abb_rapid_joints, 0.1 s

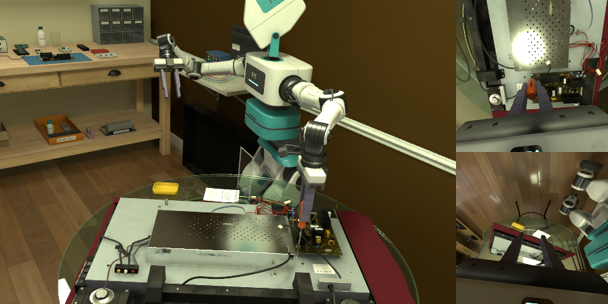R joints 71 40 -40 93 -80 101 143, 480 -133 308, 0 57 -82, -100 -1 0, 46. L joints -29 103 15 40 -72 90 -60, 304 765 215, 0 0 -100, -27 -96 0, 23. Torso joints 303. Base. Camera 923 1664 888, -34 -84 -42, -94 35 6
T_ROB_R: MoveAbsJ [71.2,39.5,-40.1,93.5,-79.7,101.1,142.8], vmax, fine, tool0;
T_ROB_R: g_MoveTo 45.5;
T_ROB_L: MoveAbsJ [-28.7,103.4,15.2,40.2,-71.7,89.9,-60.4], vmax, fine, tool0;
T_ROB_L: g_MoveTo 22.5;
Set_torso [303.5];
Set_base [0.0,0.0,0.0];

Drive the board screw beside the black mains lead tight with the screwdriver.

T_ROB_R: MoveAbsJ [71.3,39.3,-40.2,93.3,-79.8,101.1,142.9], vmax, fine, tool0;
T_ROB_L: MoveAbsJ [-29.8,102.9,15.7,40.2,-71.6,89.3,-88.1], vmax, fine, tool0;
T_ROB_L: g_MoveTo 0.3;
